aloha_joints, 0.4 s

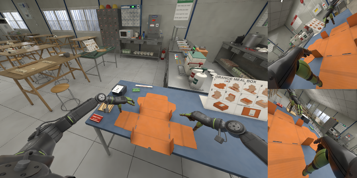R joints 42 55 -53 86 111 -37 -57, 542 -224 77, 22 30 -93, 54 75 38, 71, tips 15 -12 123, 15 105 124, 6 43 75, -10 40 66, -21 39 59. L joints 31 48 -35 87 98 -46 -52, 538 211 79, 22 -32 -92, -53 75 -39, 96, tips 15 12 123, 21 -106 124, 4 -106 125, -13 -107 122, -28 -104 102. Torso joints 442. Base. Camera 106 25 625, 76 23 -61, 29 -96 0
[0.547, 0.832, -0.604, 1.516, 1.711, -0.810, -0.913, 1.00, 0.015, 0.012, 0.123, 0.021, -0.106, 0.124, 0.004, -0.106, 0.125, -0.013, -0.107, 0.122, -0.028, -0.104, 0.102, 0.728, 0.958, -0.924, 1.496, 1.936, -0.650, -0.989, 0.74, 0.015, -0.012, 0.123, 0.015, 0.105, 0.124, 0.006, 0.043, 0.075, -0.010, 0.040, 0.066, -0.021, 0.039, 0.059, 0.442, 0.000, 0.000, 0.000]

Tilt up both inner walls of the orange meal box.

[0.412, 0.834, -0.487, 1.422, 1.944, -0.829, -1.225, 1.00, 0.015, 0.012, 0.123, 0.021, -0.106, 0.124, 0.004, -0.106, 0.125, -0.013, -0.107, 0.122, -0.028, -0.104, 0.102, 0.560, 0.964, -0.783, 1.398, 2.206, -0.703, -1.353, 0.74, 0.015, -0.012, 0.123, 0.015, 0.106, 0.124, 0.006, 0.043, 0.075, -0.010, 0.040, 0.067, -0.021, 0.039, 0.059, 0.442, 0.000, 0.000, 0.000]
